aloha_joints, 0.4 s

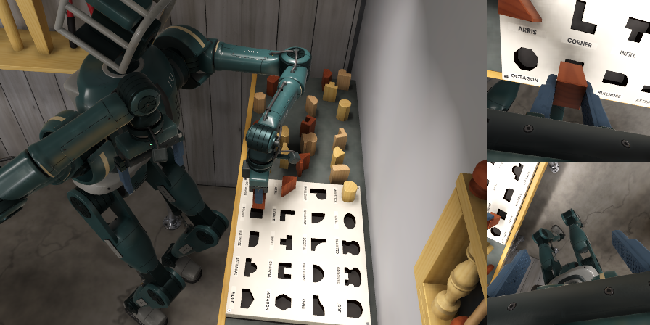R joints 149 54 -102 115 -43 108 -95, 290 -219 367, 0 0 -100, -35 -94 0, 110. L joints 92 22 -90 104 92 -90 107, 405 32 106, 0 1 -100, 42 -91 -1, 32. Torso joints 348. Base. Camera 783 -690 1124, -34 58 -74, 86 51 1
[1.609, 0.379, -1.578, 1.813, 1.608, -1.578, 1.866, 0.29, 2.594, 0.934, -1.781, 1.999, -0.755, 1.880, -1.659, 1.00, 0.348, 0.000, 0.000, 0.000]

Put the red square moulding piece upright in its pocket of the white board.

[1.567, 0.354, -1.605, 1.805, 1.557, -1.539, 1.891, 0.17, 2.593, 0.936, -1.781, 2.000, -0.756, 1.879, -1.659, 1.00, 0.348, 0.000, 0.000, 0.000]
